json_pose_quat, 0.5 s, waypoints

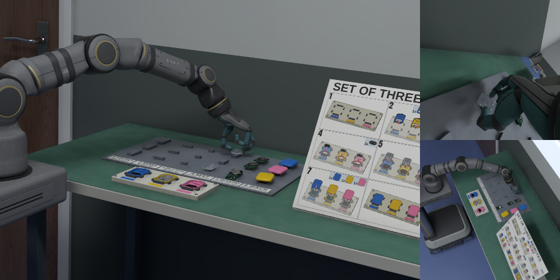R 627 -296 13, 1 0 -100, 36 -93 0, 14, tips 14 20 91, 14 57 92, 6 37 55. Base. Camera -993 -1041 503, 86 44 -25, 47 -88 6
{"arm": {"position": [0.627, -0.296, 0.013], "rotation": [0.001, -0.983, -0.186, -0.003], "gripper": 0.014, "thumb": [0.014, 0.020, 0.091], "index": [0.014, 0.057, 0.092], "middle": [0.006, 0.037, 0.055]}, "base": [0.000, 0.000, 0.000]}

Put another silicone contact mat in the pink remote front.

{"arm": {"position": [0.617, -0.298, 0.031], "rotation": [0.000, -0.983, -0.181, -0.003], "gripper": 0.000, "thumb": [0.015, 0.024, 0.089], "index": [0.015, 0.051, 0.090]}}
